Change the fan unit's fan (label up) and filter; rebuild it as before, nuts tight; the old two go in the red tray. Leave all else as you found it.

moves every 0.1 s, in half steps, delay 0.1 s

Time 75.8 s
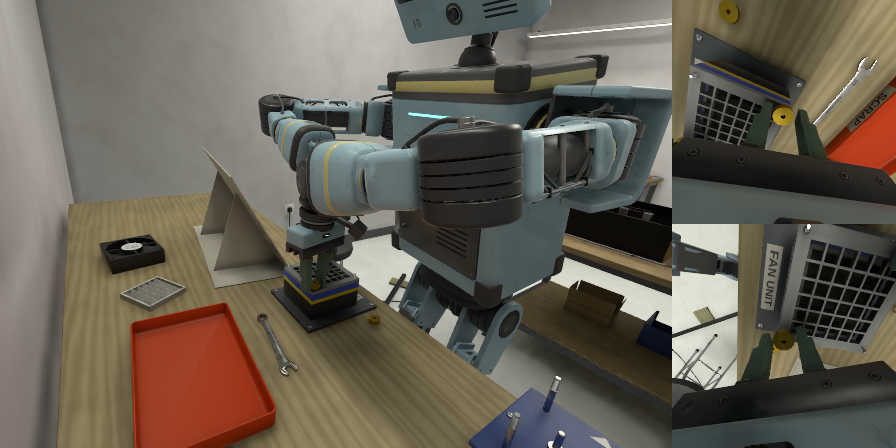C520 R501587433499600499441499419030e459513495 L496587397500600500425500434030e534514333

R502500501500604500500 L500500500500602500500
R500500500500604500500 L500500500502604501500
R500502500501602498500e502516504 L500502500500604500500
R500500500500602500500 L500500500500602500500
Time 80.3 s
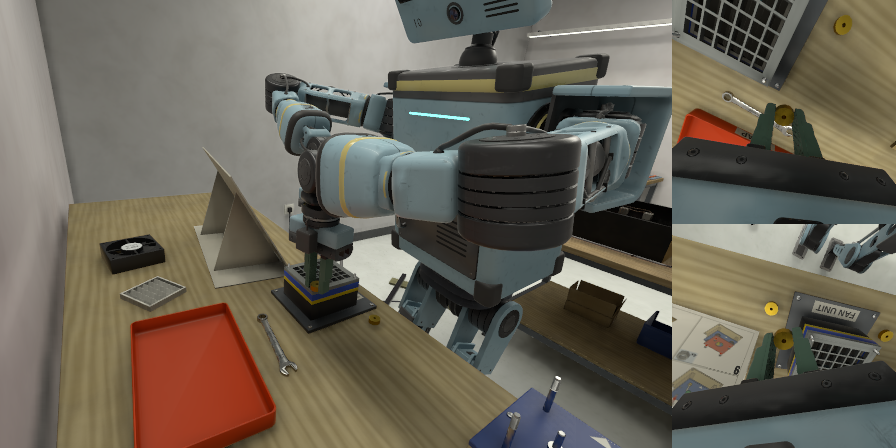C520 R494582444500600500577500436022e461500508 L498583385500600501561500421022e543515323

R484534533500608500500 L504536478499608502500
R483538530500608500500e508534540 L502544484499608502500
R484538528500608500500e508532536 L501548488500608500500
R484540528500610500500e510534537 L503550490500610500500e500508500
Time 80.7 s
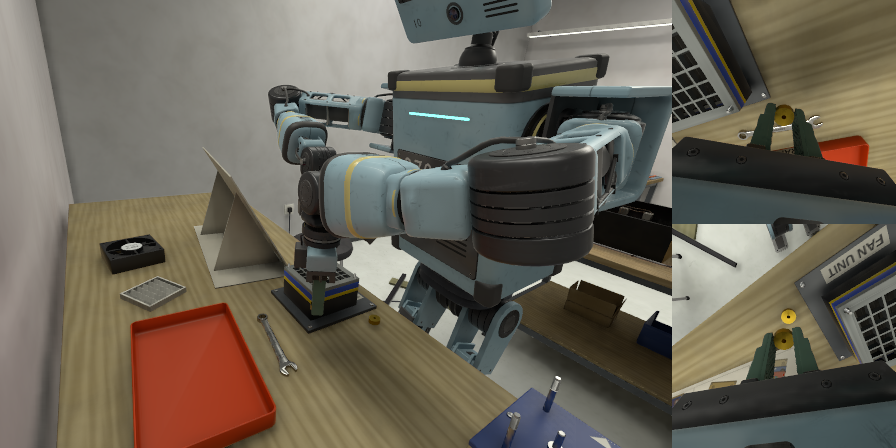C520 R491589451500600499516499401022e462505516 L498591382500600500495500400022e544517322

R484540528500608500500 L502548487500608500500e502506501
R487540525502604501500 L501542488500596500500e502508501
R489542519502600501500 L501542491500582500500e500512503
R493540512500582500500 L502538494500558500500
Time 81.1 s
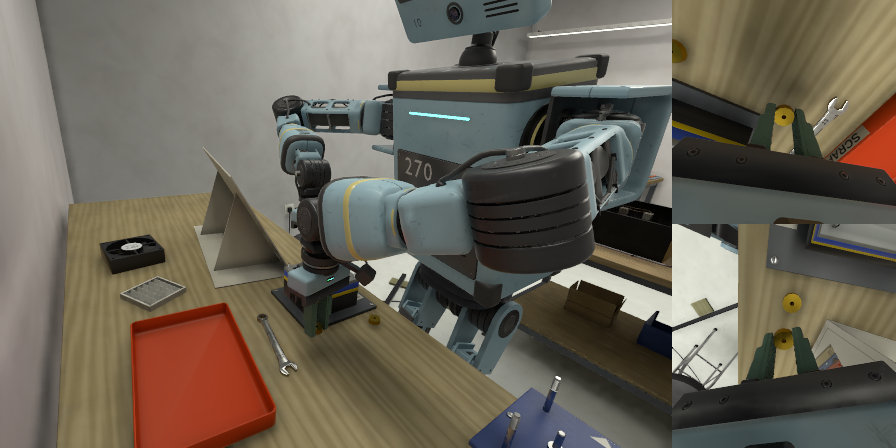C520 R488600457500600499433499426022e465515524 L499602379500600500423500436022e544520322

R495534506499560502500 L501528496502536501500
R498528503500534500500 L501522498500518500500
R500520500500516500500 L498514499
R500514500 L500506500
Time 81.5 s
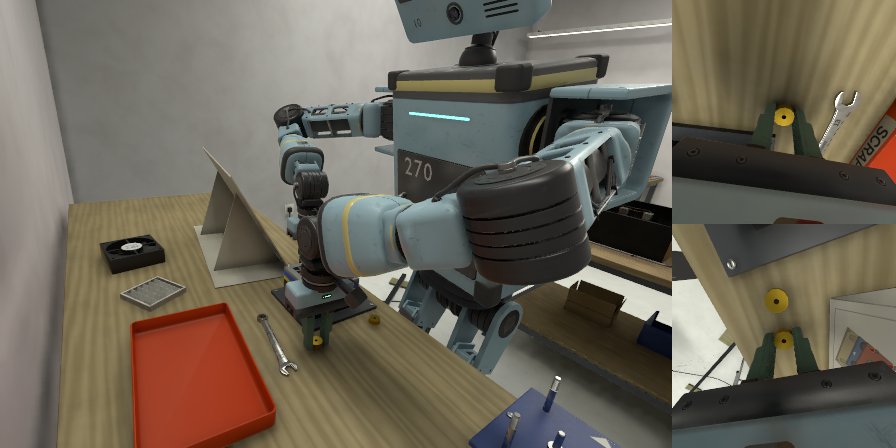C520 R487605458499600499414499448022e466519526 L499607379500600500413500450022e544522323

R500508500 L500506500
R500504500
hold
hold
R500502500500500500515 L500504500500500500515
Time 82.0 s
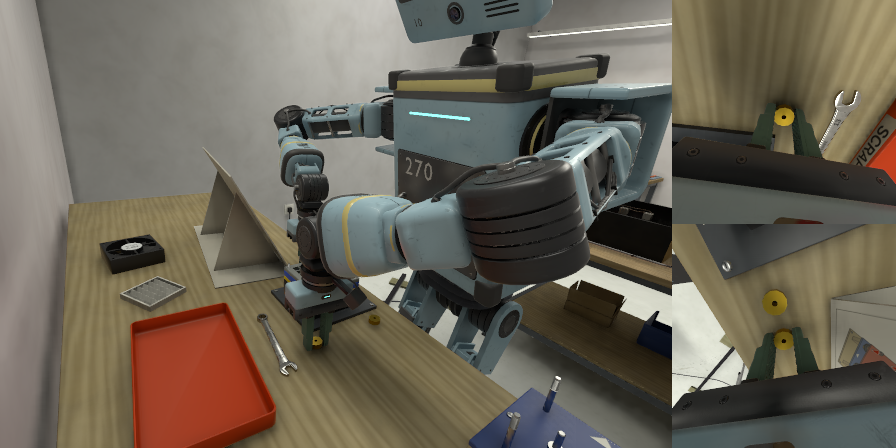C520 R487606458499600499414499450022e466520525 L499607379500600500413500450022e544522323

L498502499
hold
R500498500
hold
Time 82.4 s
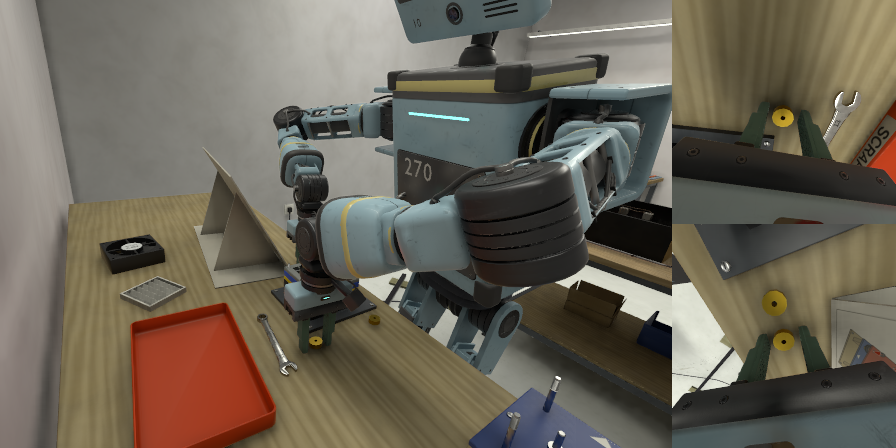C520 R487607458499600499414499450037e466521525 L499607378500600500413500450037e544522323

L502498501
hold
hold
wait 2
R500492500 L500492500
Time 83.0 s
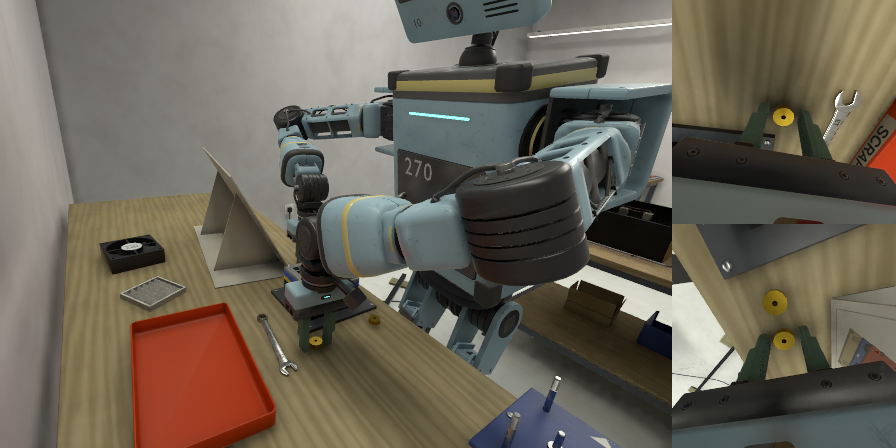C520 R487607458499600499414499450037e466520525 L499607378500600500413500450037e544522323

R501484498500504500500 L499482502500504500500
R500470490501516498500 L501466506500516500500
R499456482501532498463 L506452509499530502463
R498446469501552498500 L509436514500552503500
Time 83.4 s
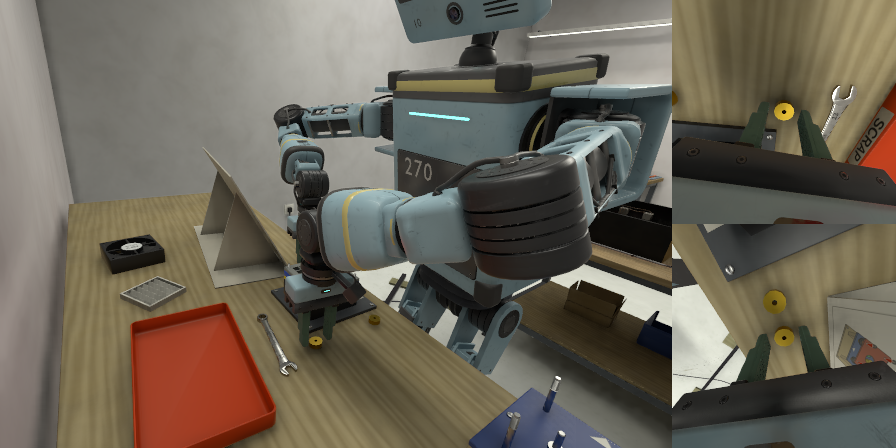C520 R487602456500600499410499457037e466518525 L499601379500600500409500458035e544518322

R501442458502570497500 L513428522500572503500
R498442449502582494500e484480461 L518430533499582504500e493448502
R497444443501588496500 L522442541499588504500
R498452439501592496500 L528460550500592503500
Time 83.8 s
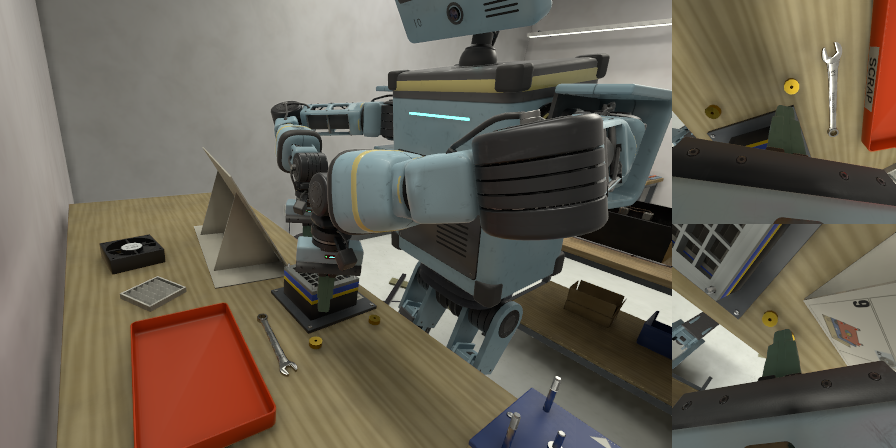C520 R487590448502600500400502502000e464515520 L502588384497600501400497503000e544510322

R497464436499592494500 L530478557500590503500
R497484443498584496500e492502457 L530496554502582501500
R497502456498570499500e493506465 L524510545502570501500
R498510472498550499500e497510478 L516516529502550501500
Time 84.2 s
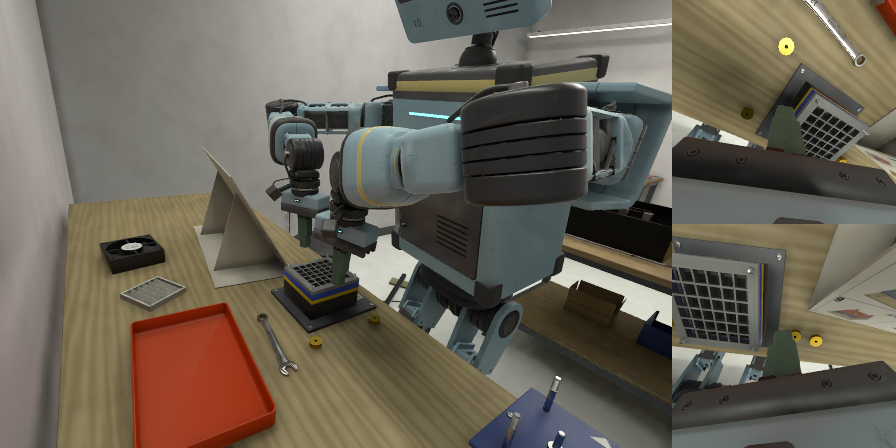C520 R486583434504600496427506568000e461515508 L509583396496600504428494569000e539507326

R499512484498530499500 L507514515502530501500
R500506493498514499500 L502506507502514501500
hold
hold
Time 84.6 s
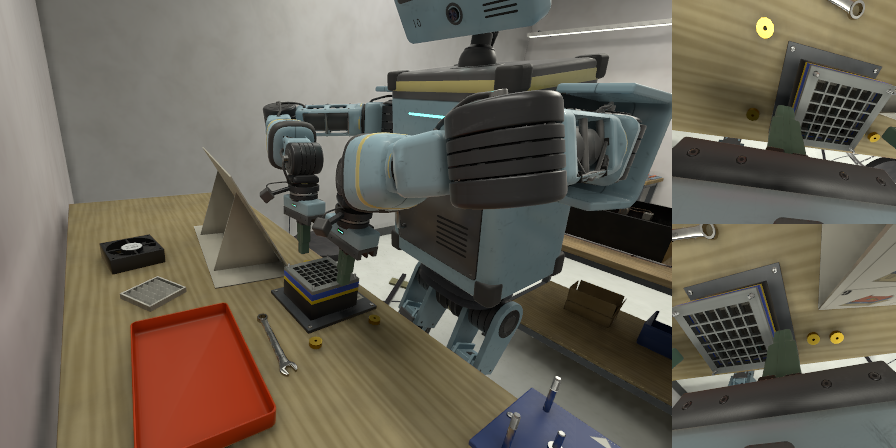C520 R486584431504600494442507581000e461516506 L510585400496600506443493582000e538508327

hold
hold
R498506499 L500506500
R500510497 L499510502
R502518497 L498518503
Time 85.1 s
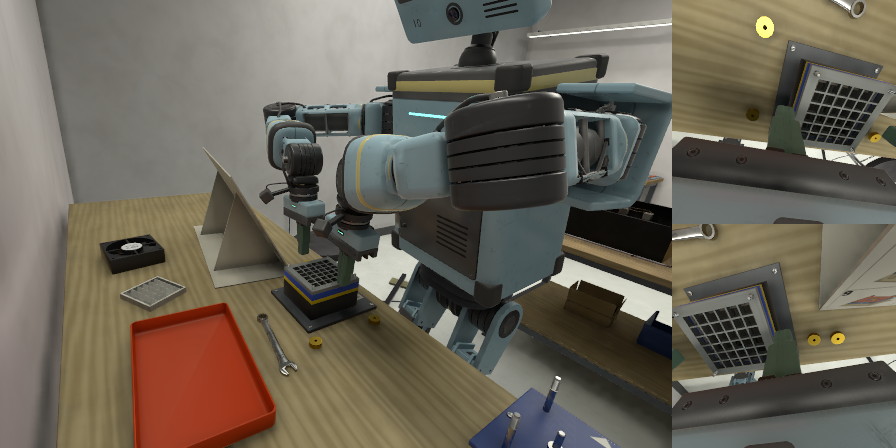C520 R486585431504600494442507581000e461517506 L510586400496600506443493582000e538508327

R504524495 L496526505
R502528497 L496528505
R502526497 L498524503e493508510
R504518495499500502500 L496518505
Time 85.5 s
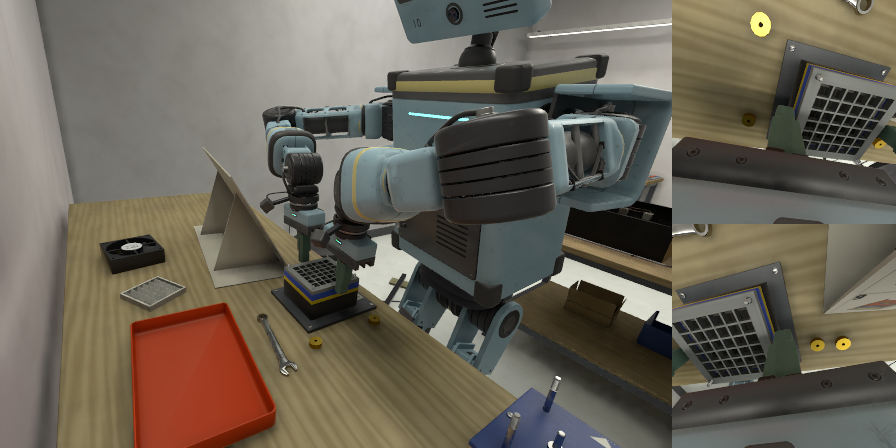C520 R487591430505600494442507581000e461520505 L510591400496600506443493582000e537511328

R503510492 L495510506
R506504492 L495504506
R506502492 L494500508
R505500494 L495500506
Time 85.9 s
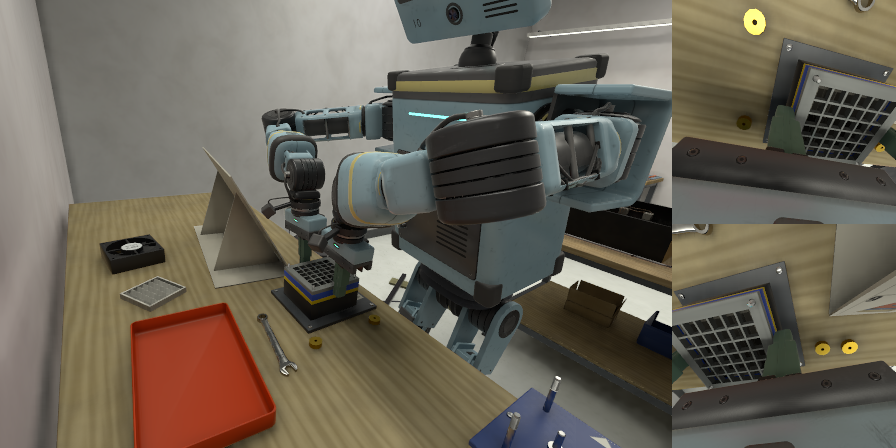C520 R487592429504600494442507581000e461521503 L509593402496600506442493581000e536512330

R505500494 L497500508500500500500
hold
L495500506
hold
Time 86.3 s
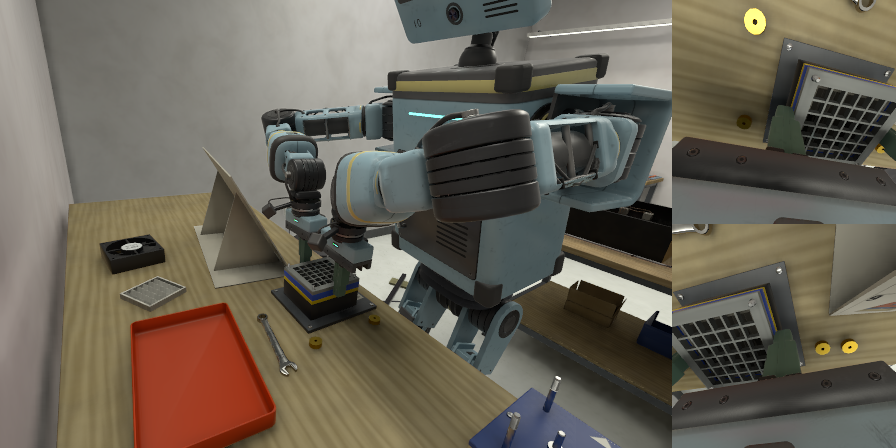C520 R487592429503600495442506581000e461521502 L509593402497600504442494581000e535512331

hold
R505496494 L495498506
R505492494 L495494506
R505486494 L495486506
R505478494 L495476506
R505472494 L495470506
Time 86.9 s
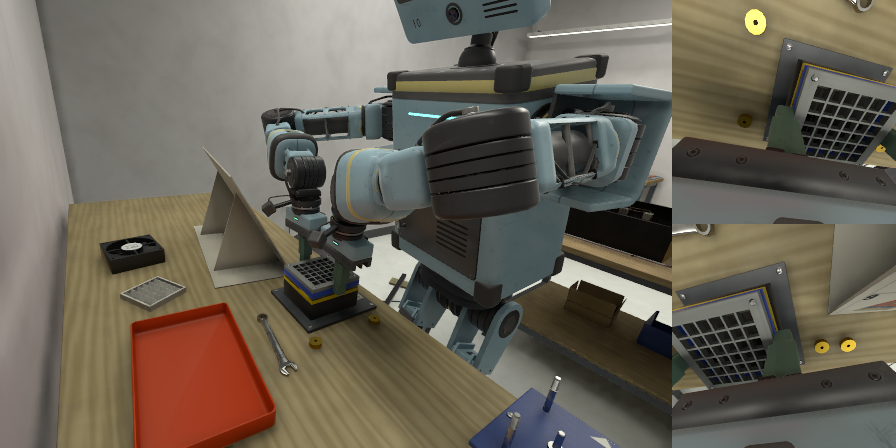C520 R487591428503600495442506581000e461521502 L509592402497600504442495581000e535512331

R505470494 L495468506
R505472494 L495472506
R506476495 L495474506
R506482495 L497482508
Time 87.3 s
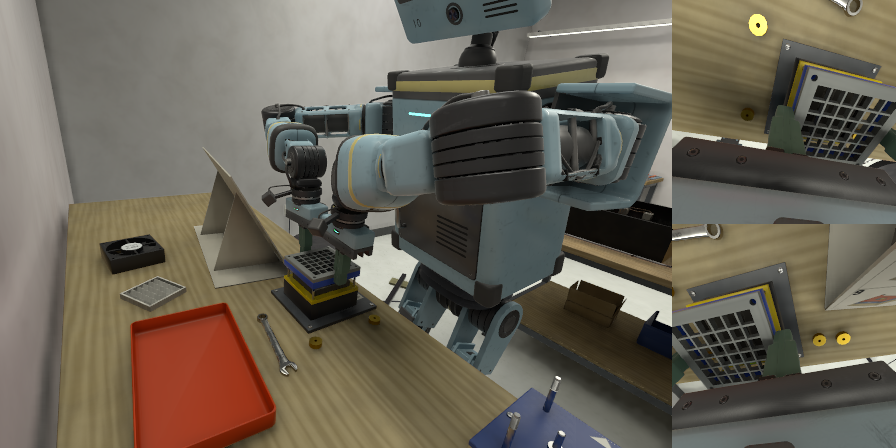C520 R487585429503600495442506581000e460517503 L509585402497600504442495581000e536507330

R505488494 L497488508
R505492494
hold
R505498494
